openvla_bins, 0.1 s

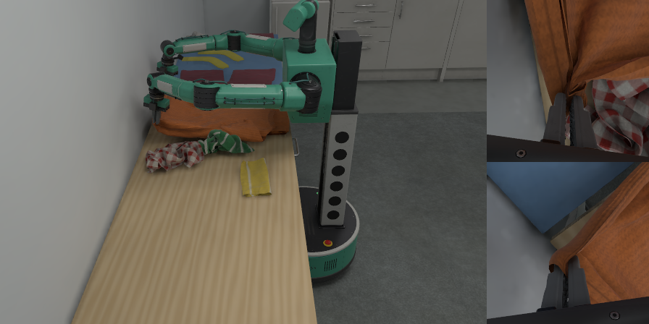R -422 -426 2365, -13 82 55, 86 38 -36, 3. L -412 -195 2026, -14 81 57, 95 27 -16, 6. Base. Camera 1896, -3 -82 -57

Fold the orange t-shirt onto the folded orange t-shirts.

124 135 132 127 129 134 4 125 134 134 129 124 128 17 128 128 128
